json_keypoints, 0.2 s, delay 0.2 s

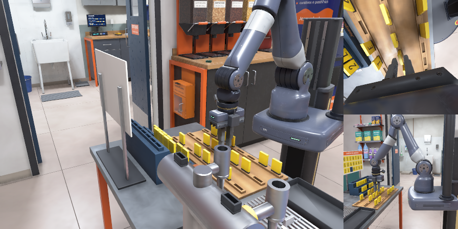R 423 -49 868, 0 0 -100, -97 26 0, 20. Base. Camera 1112 414 1281, -65 -68 -35, -72 69 -1
{"arm": {"points": [423.2, -49.1, 988.4, 442.1, -54.1, 868.3, 403.7, -43.8, 868.5]}, "base": [0.0, 0.0, 0.000]}

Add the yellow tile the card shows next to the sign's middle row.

{"arm": {"points": [423.3, -49.6, 976.3, 442.4, -54.6, 856.2, 404.0, -44.3, 856.3]}, "base": [0.1, -0.1, 0.000]}
